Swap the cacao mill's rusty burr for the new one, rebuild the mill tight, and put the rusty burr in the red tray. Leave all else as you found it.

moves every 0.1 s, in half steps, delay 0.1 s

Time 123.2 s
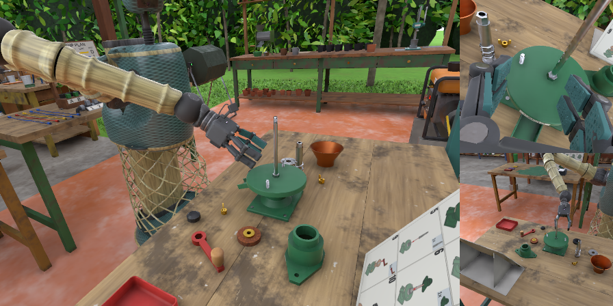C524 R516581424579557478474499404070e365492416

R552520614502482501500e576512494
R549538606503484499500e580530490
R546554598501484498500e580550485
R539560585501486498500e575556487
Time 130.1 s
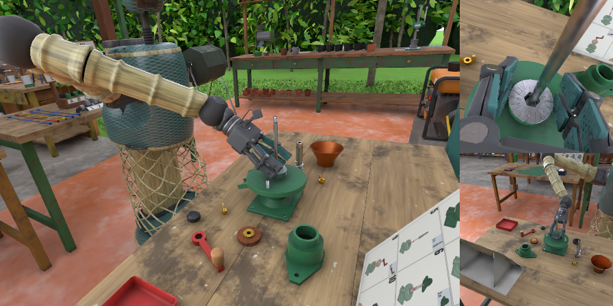C524 R528584409572557461452500412057e380496414

R499510502
R499510502
R501510503
R501508503
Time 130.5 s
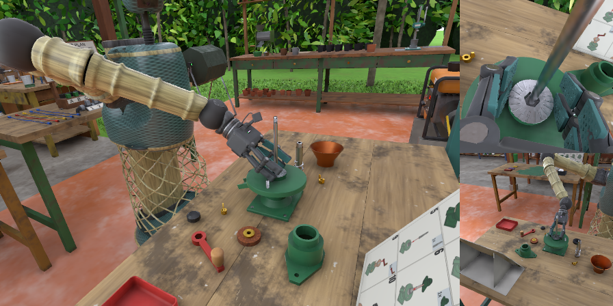C524 R527586409572557460452500413057e381497413

R499506502
hold
hold
R500500500
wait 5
R501500503500500500513
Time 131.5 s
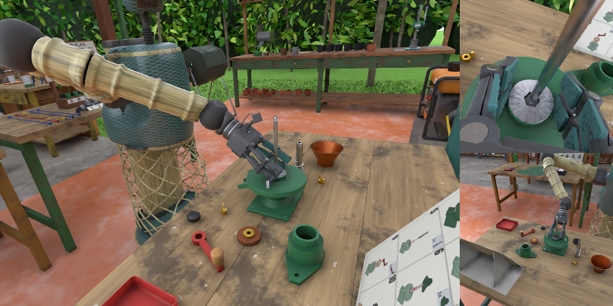C524 R527586409572557460452500412057e381498413

hold
hold
hold
hold
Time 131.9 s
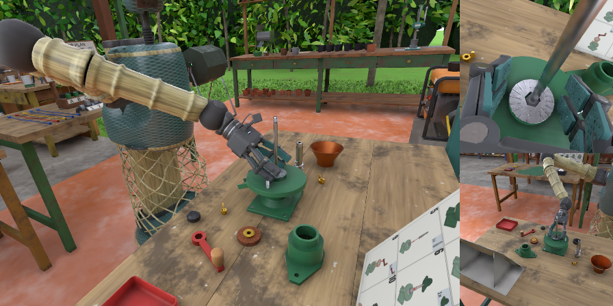C524 R528586409572557460452500412070e381498413

hold
R486490507
R470478517
R457468521
R449466518500500500470
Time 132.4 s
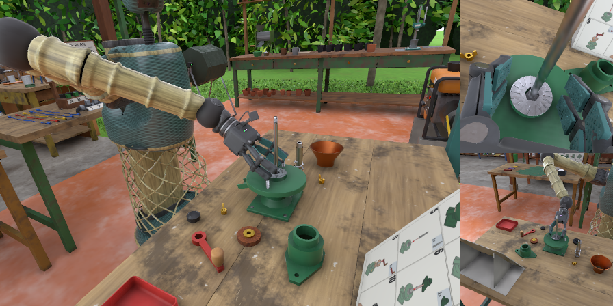C524 R524584410572557460452500413070e377496414

R449476496
R452488466e439502502
R449500436e434514499
R444510413e429520499
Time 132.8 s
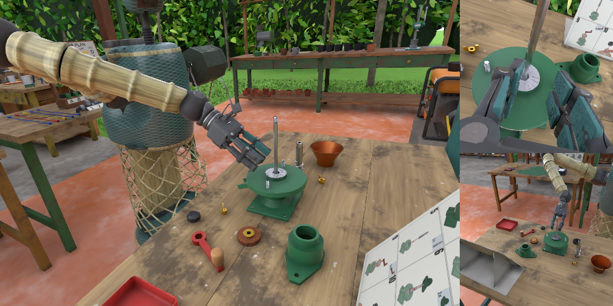C524 R513579409572557460452500412040e364494415

R442526408500498500500e436528498
R443544411e444536496
R453556427e460544492
R465560443e474546490
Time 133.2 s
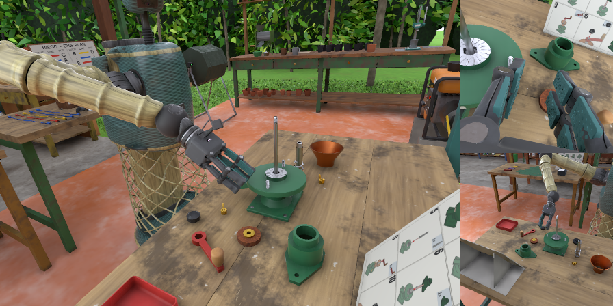C524 R501585390572557461452500412040e350501414

R478550463e485538490
R486534478e490526493
R494514490e497512496
R498502499e498504499
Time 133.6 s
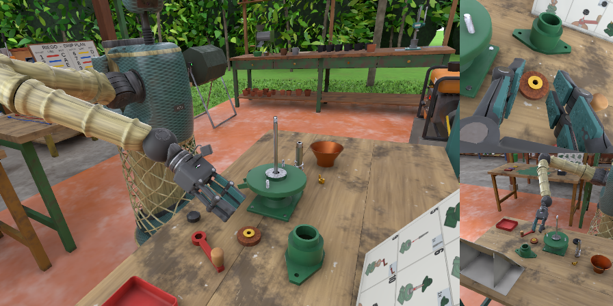C524 R494596380572557461453500412040e346509412

hold
hold
R514510493
R529520485
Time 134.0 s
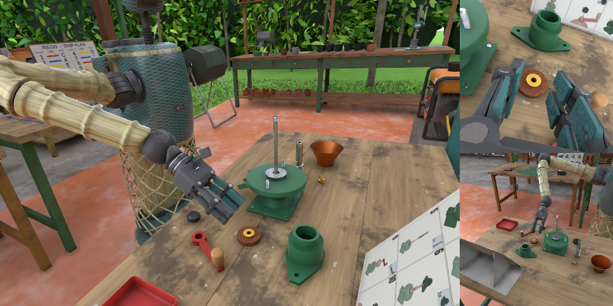C524 R494596380572557461452500412040e346509412

R538528481
R539528479
R535524483
R528520489
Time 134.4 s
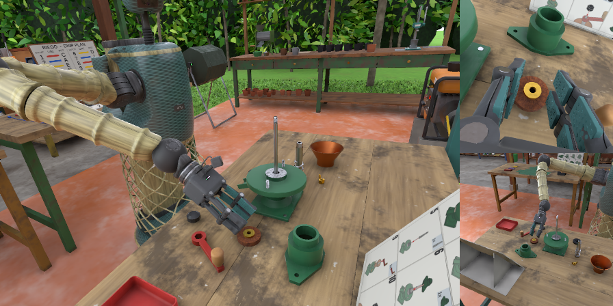C524 R502602376572557461452500412040e355511410

R516510494
hold
hold
hold
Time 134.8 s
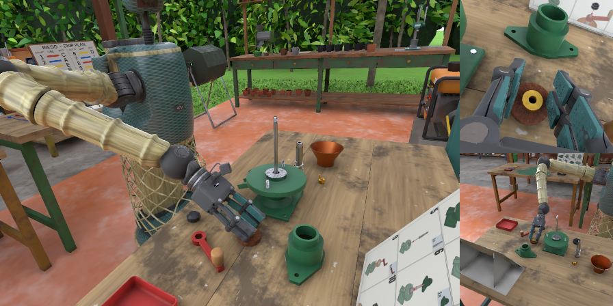C524 R506605374572557461452500412040e360513409

hold
R500502500
R500504500
R500506500
R500500500
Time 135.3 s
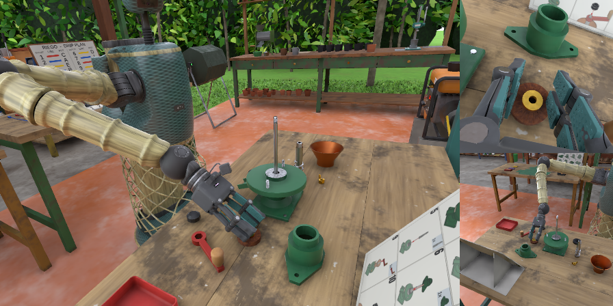C524 R506605374572557461452500412040e359514409

hold
hold
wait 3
R500500500500500500480
hold
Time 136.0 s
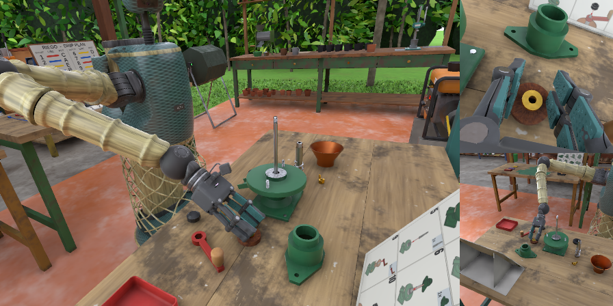C524 R506605374572557461452500412040e359513409

hold
R501500503
hold
R502500501500500500493
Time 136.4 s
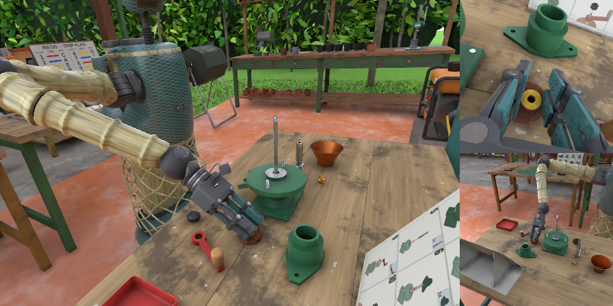C524 R505605374572557461452500412026e359513409

hold
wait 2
R501482503
R504462506
R509438518
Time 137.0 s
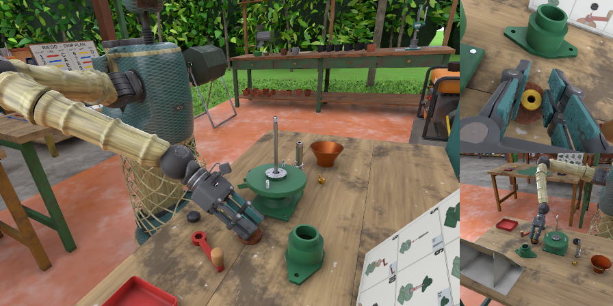C524 R506604374572557461452500412026e359512409

R519418529
R524404538
R528396544
R529392547501500503500e520404541
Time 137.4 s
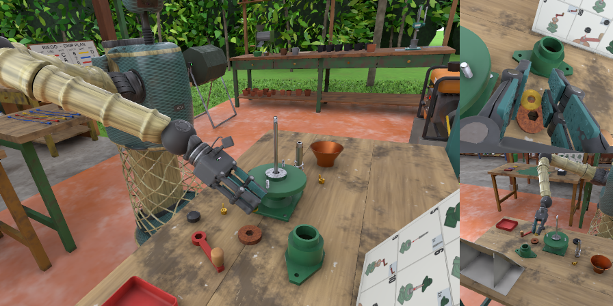C524 R509587379573557461452500412026e361499413

R529392547
R528392544
R529392547
R530396548e523414558
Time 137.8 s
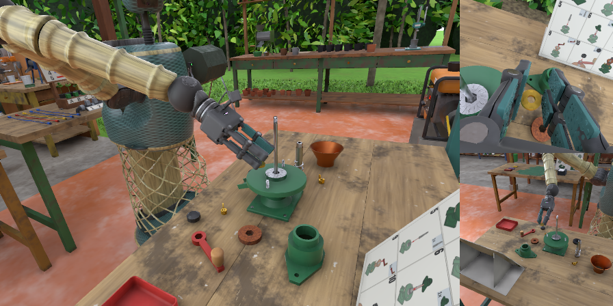C524 R515563389572557461452500412026e365478423

R529400550e523422558
R532420553
R535442557
R532474549
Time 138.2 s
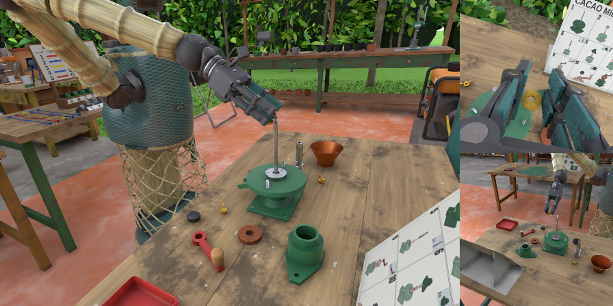C524 R522542400572558461452500412026e370461436

R524498538
R514516522
R506524510
R501518503
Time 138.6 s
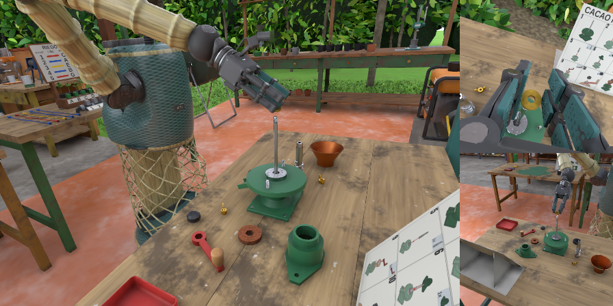C524 R527540408572558461452500412026e376458438

R500506500
hold
hold
hold
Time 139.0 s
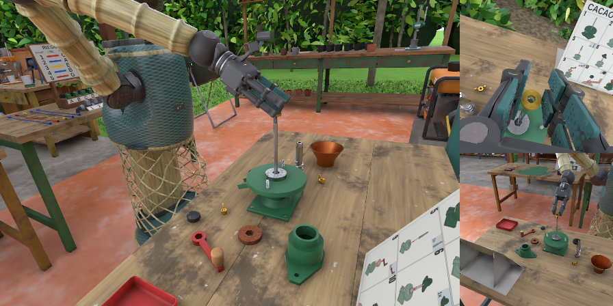C524 R527542408572558461452500412026e376459437

R500500500e496508494
R499502502e497510492
R499506502e498506495
R502508501
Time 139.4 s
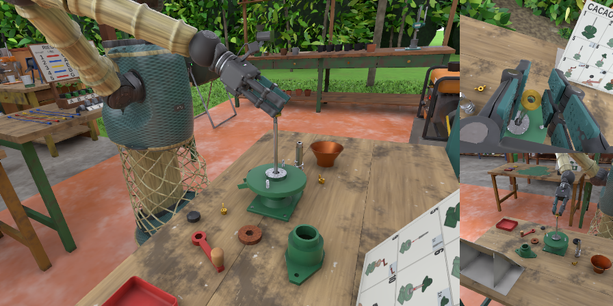C524 R527543408572558461452500412026e376460436

R502508501
R499510502
R499510502
R502510501
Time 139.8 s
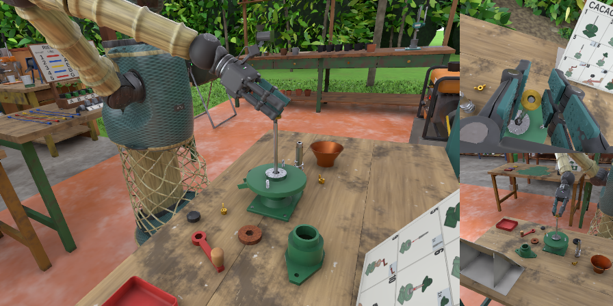C524 R527544409572558461452500412026e376461435

R502510501
R500508500
R502506501
R503504499
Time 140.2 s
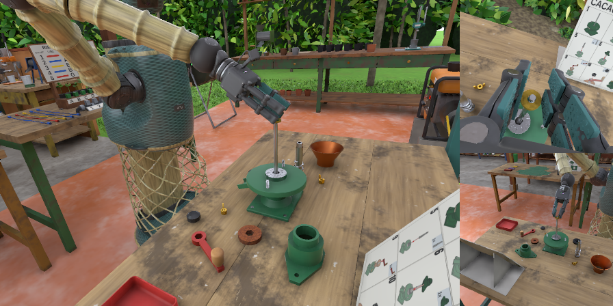C524 R527547408572558461452500412026e376463434

R501502503
R500502504
R497502501
R499502497
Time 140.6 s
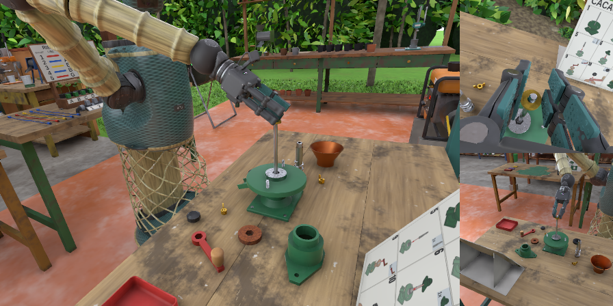C524 R527547409572558461452500412026e377463434

R503502499
R505502504
R501500503
R497500501
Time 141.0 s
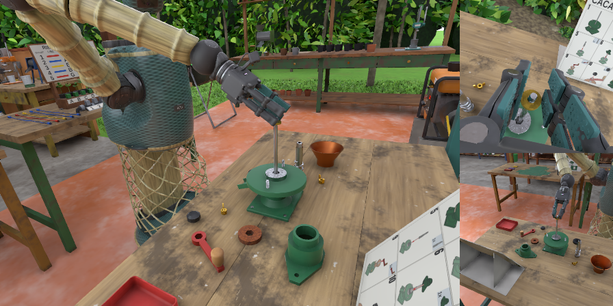C524 R527548409572558461452500412026e377463434

R497502501
R500502500
R502506501
R502506501
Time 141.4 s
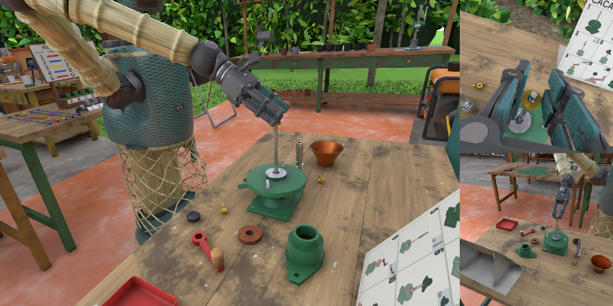C524 R527548409572558461452500412026e376464433

R502504501
hold
hold
R500518500
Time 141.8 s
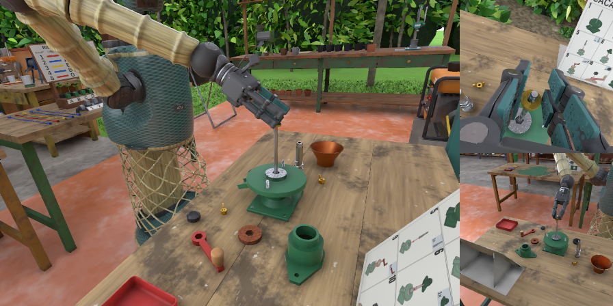C524 R527549408572558461452500412026e377464433

R500540500
R500558500e505550462
R500568500
R499570502
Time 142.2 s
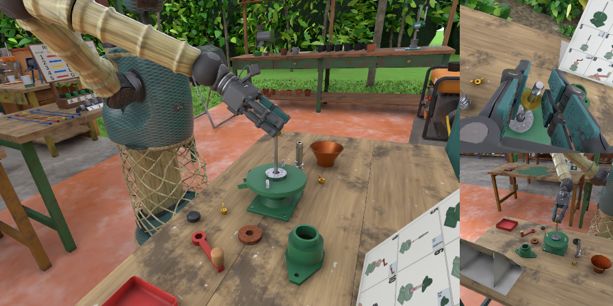C524 R527557409572558461452500412026e378470428

R501570503
R501570503
R499568502
R499556502e504550473
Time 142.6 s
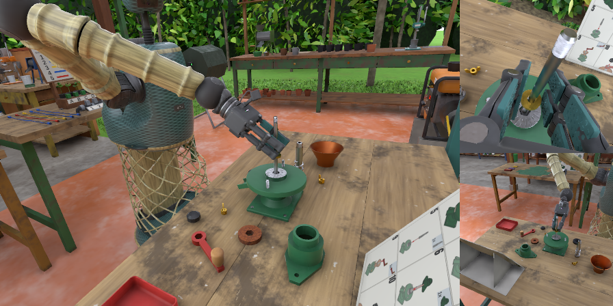C524 R527573409572558461452500412026e381481421

R499540502
R500520500
hold
R501498503
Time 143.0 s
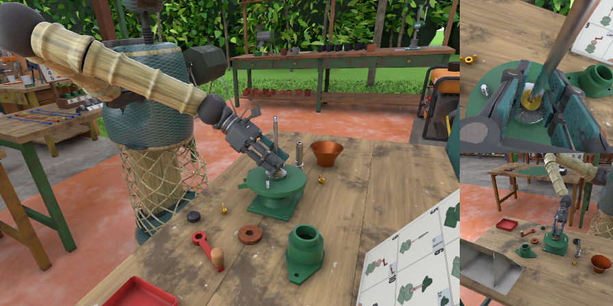C524 R527583409572558461452500412026e382489417

hold
hold
R500502500
R499502502
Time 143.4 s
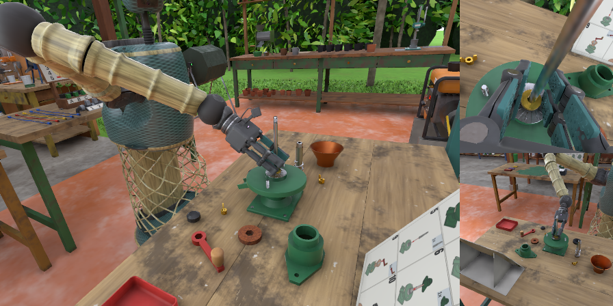C524 R527583409572558461452500412026e382489417

R499504502
R500506500
R502508501
R501508503
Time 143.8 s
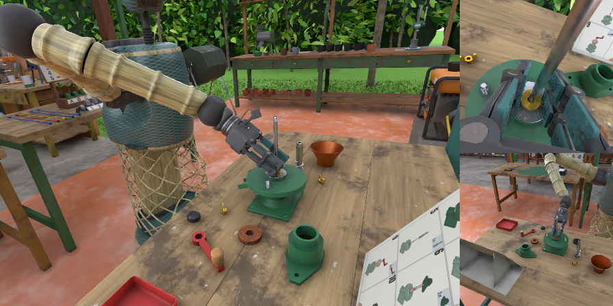C524 R527583409572557461452500412026e382490417

R500500500
R500500500
hold
hold
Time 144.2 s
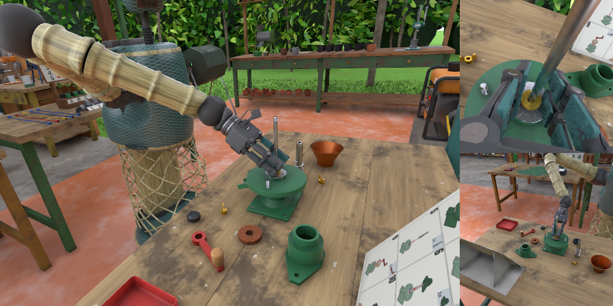C524 R527583409572558461452500412026e382490417

hold
hold
R501500503500500500511
hold
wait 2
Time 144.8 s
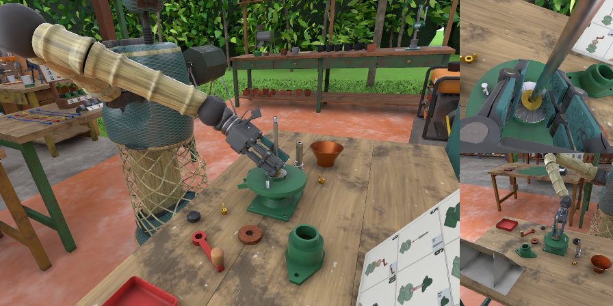C524 R527583409572558461452500412037e382490417

hold
hold
R486490507
R471480515
R457468526
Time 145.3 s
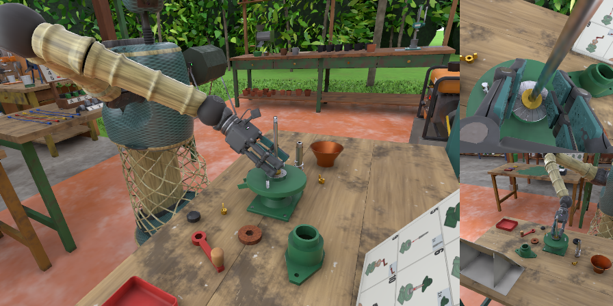C524 R526583409572558461452500412037e381489417

R451466538500500500534
R457482553500498500500
R466504566e479506497
R473526585e498518490
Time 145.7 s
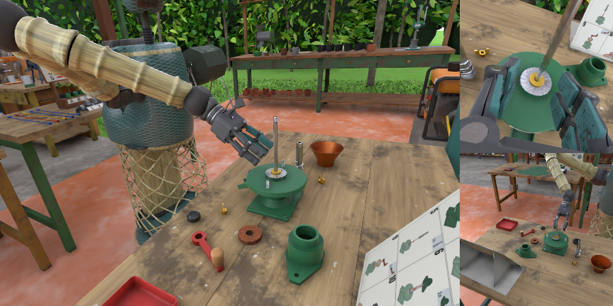C524 R516577418572557461453500412063e371486418

R473540598500498500500e514522489
R474550601500496500500e527528486
R477558595e539534483
R481564582502498501500e545540484
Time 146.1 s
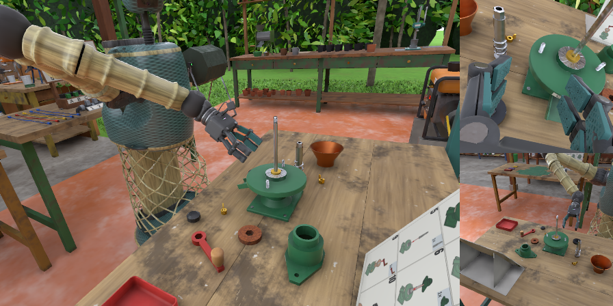C524 R510585438573557462454500411071e373491416

R484560566
R488546548500498500500
R492530531
R498514514500498500500
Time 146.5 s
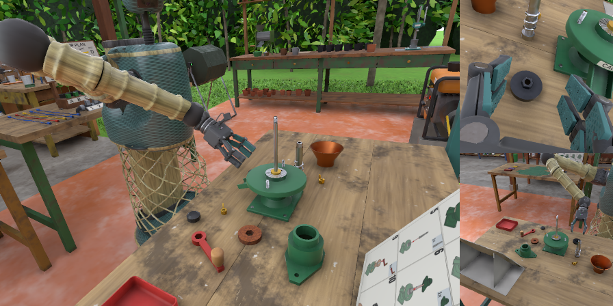C524 R506597453573558463455500411071e383498413

hold
R500500500
hold
R502502501
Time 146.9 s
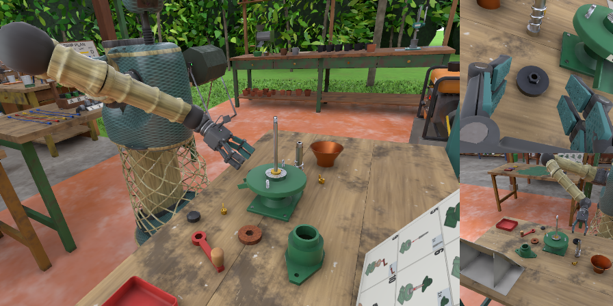C524 R505599454573558464456500410071e384500413

R513510495500496500500
R528518489500494500500
R536526484500494500500
R539528483
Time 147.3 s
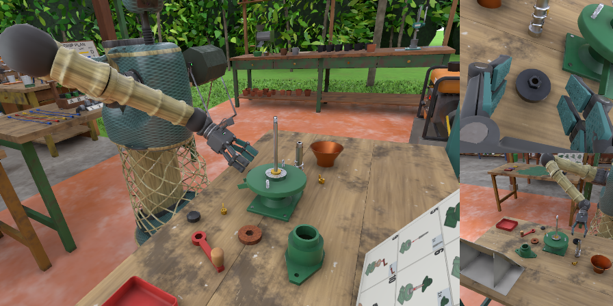C524 R509602453574558466458500409071e386501413

R535524483500498500500e526518497
R528518489e520518496
R513510495
hold
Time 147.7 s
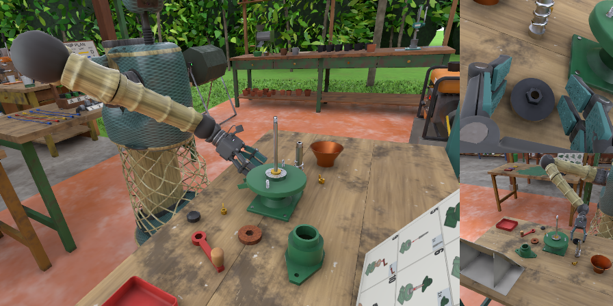C524 R516607450575558467460500408071e392505412

hold
R500500500500500500475
hold
hold
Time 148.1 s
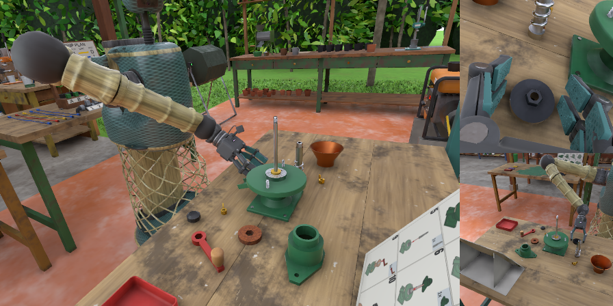C524 R516607449575558467460500408065e392505412

hold
hold
hold
R500480500
R500458496
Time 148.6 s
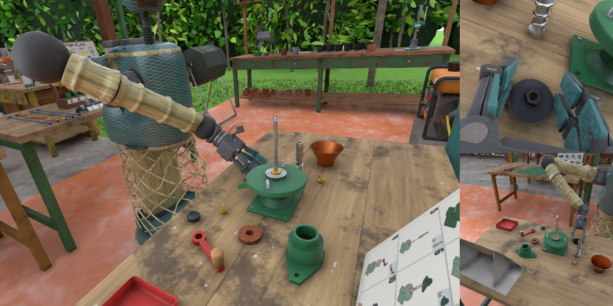C524 R516607449575558467460500408057e393505412

R505430485500502500500
R508412473e464438520
R511396463500502500500e456428528
R511388459500502500500e455422534
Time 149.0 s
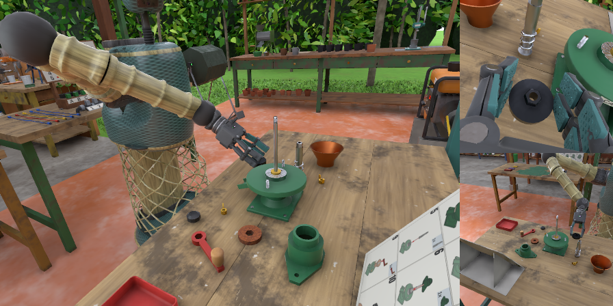C524 R518591445574558467459500409057e387495415

R512384457e459420540
R514384458500504500500e463422544
R512386457e468424549
R513386455497504501500e471426551
